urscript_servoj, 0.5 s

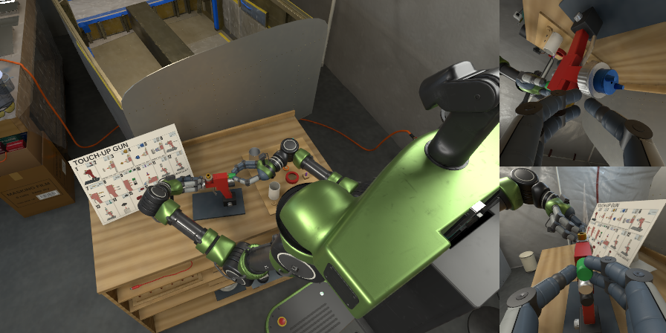R joints -15 13 81 85 -92 9, 561 132 1084, 40 91 -12, 91 -41 0, 9, tips 0 -14 145, 12 10 145, -12 14 146. L joints 27 20 90 48 -82 -151, 612 270 1090, 10 -88 -46, 89 28 -35, 3, tips 0 11 146, 12 -10 146, -12 -9 146. Torso joints 736. Base. Camera -84 457 2066, 52 -32 -79, -53 -85 -1
servoj([-0.2609, 0.2350, 1.4176, 1.4783, -1.6012, 0.1545]) # right
rq_move(236) # right
set_thumb([0.000, -0.014, 0.145]) # right
set_index([0.012, 0.010, 0.145]) # right
set_middle([-0.012, 0.014, 0.146]) # right
servoj([0.4713, 0.3433, 1.5739, 0.8423, -1.4259, -2.6337]) # left
rq_move(249) # left
set_thumb([0.000, 0.011, 0.146]) # left
set_index([0.012, -0.010, 0.146]) # left
set_middle([-0.012, -0.009, 0.146]) # left
set_torso([0.736])
set_base([0.000, 0.000, 0.0000])

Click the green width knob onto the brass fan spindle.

servoj([-0.2616, 0.2373, 1.3937, 1.4901, -1.5967, 0.1233]) # right
rq_move(255) # right
set_thumb([0.000, 0.001, 0.138]) # right
set_index([0.012, 0.000, 0.141]) # right
set_middle([-0.012, -0.004, 0.138]) # right
rq_move(248) # left
set_index([0.012, -0.009, 0.146]) # left
set_base([0.000, 0.000, 0.0001])
